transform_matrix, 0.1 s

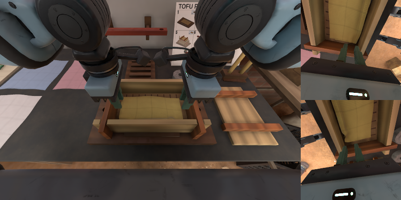R 404 -105 148, 1 0 -100, 100 0 1, 22. L 407 97 147, 0 0 -100, -100 0 0, 22. Base. Head 0 55. Camera 228 0 407, 57 0 -82, 0 -100 0
right matrix: -0.002 1.000 0.006 0.404 1.000 0.002 -0.005 -0.105 -0.005 0.006 -1.000 0.148; gripper: 0.022
left matrix: -0.002 -1.000 -0.005 0.407 -1.000 0.002 -0.002 0.097 0.002 0.005 -1.000 0.147; gripper: 0.022
base: 0.000 0.000 0.000
head: -0.001 0.959

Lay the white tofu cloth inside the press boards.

right matrix: -0.002 1.000 0.005 0.404 1.000 0.002 -0.005 -0.105 -0.005 0.005 -1.000 0.148
left matrix: -0.002 -1.000 -0.004 0.407 -1.000 0.002 -0.003 0.097 0.003 0.004 -1.000 0.146
base: 0.000 0.004 0.000
